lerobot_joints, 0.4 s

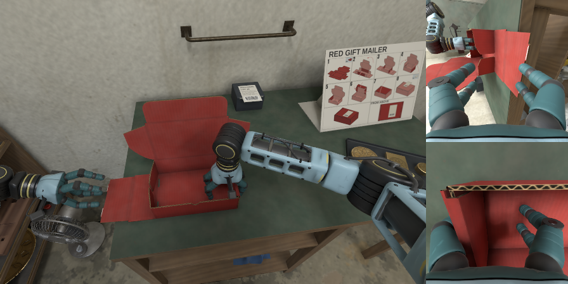R joints 55 30 -73 97 60 -90 -28, 444 -90 16, 0 2 -100, 1 100 2, 72, tips 19 -45 130, 19 44 131, -19 44 131, -19 -44 131. L joints 22 46 -20 66 115 -91 -100, 462 273 62, 0 -91 -40, 1 40 -91, 70, tips 19 43 129, 19 -43 129, -19 -43 129, -19 43 129. Torso joints 656. Base. Camera 127 -11 595, 66 -9 -74, -14 -99 0
{"right_j1.pos": 54.6, "right_j2.pos": 30.2, "right_j3.pos": -73.4, "right_j4.pos": 96.6, "right_j5.pos": 60.2, "right_j6.pos": -89.8, "right_j7.pos": -27.8, "right_grip.pos": 65, "right_thumb_x.pos": 18.5, "right_thumb_y.pos": -44.5, "right_thumb_z.pos": 130.5, "right_index_x.pos": 18.6, "right_index_y.pos": 44.1, "right_index_z.pos": 130.9, "right_middle_x.pos": -18.6, "right_middle_y.pos": 43.8, "right_middle_z.pos": 130.9, "right_ring_x.pos": -18.6, "right_ring_y.pos": -44.2, "right_ring_z.pos": 131.3, "left_j1.pos": 22.2, "left_j2.pos": 46.2, "left_j3.pos": -19.6, "left_j4.pos": 65.6, "left_j5.pos": 115.5, "left_j6.pos": -91.4, "left_j7.pos": -100.1, "left_grip.pos": 63, "left_thumb_x.pos": 18.6, "left_thumb_y.pos": 43.0, "left_thumb_z.pos": 129.3, "left_index_x.pos": 18.6, "left_index_y.pos": -43.0, "left_index_z.pos": 129.3, "left_middle_x.pos": -18.6, "left_middle_y.pos": -43.2, "left_middle_z.pos": 129.4, "left_ring_x.pos": -18.6, "left_ring_y.pos": 42.9, "left_ring_z.pos": 129.4, "t1.pos": 656.3, "forward.pos": 0.0, "left.pos": 0.0, "turn_left.pos": 0.0}

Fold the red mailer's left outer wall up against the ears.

{"right_j1.pos": 54.7, "right_j2.pos": 28.1, "right_j3.pos": -75.2, "right_j4.pos": 94.1, "right_j5.pos": 58.5, "right_j6.pos": -90.6, "right_j7.pos": -27.2, "right_grip.pos": 65, "right_thumb_x.pos": 18.5, "right_thumb_y.pos": -44.4, "right_thumb_z.pos": 131.5, "right_index_x.pos": 18.6, "right_index_y.pos": 44.9, "right_index_z.pos": 132.4, "right_middle_x.pos": -18.6, "right_middle_y.pos": 48.7, "right_middle_z.pos": 132.0, "right_ring_x.pos": -18.6, "right_ring_y.pos": -43.6, "right_ring_z.pos": 130.9, "left_j1.pos": 23.3, "left_j2.pos": 45.3, "left_j3.pos": -20.2, "left_j4.pos": 63.7, "left_j5.pos": 114.9, "left_j6.pos": -91.9, "left_j7.pos": -100.8, "left_grip.pos": 62, "left_thumb_x.pos": 18.6, "left_thumb_y.pos": 43.4, "left_thumb_z.pos": 129.7, "left_index_x.pos": 18.6, "left_index_y.pos": -42.9, "left_index_z.pos": 129.4, "left_middle_x.pos": -18.6, "left_middle_y.pos": -43.1, "left_middle_z.pos": 129.5, "left_ring_x.pos": -18.6, "left_ring_y.pos": 42.8, "left_ring_z.pos": 129.5, "t1.pos": 655.2, "forward.pos": -0.1, "left.pos": 0.0, "turn_left.pos": 0.0}
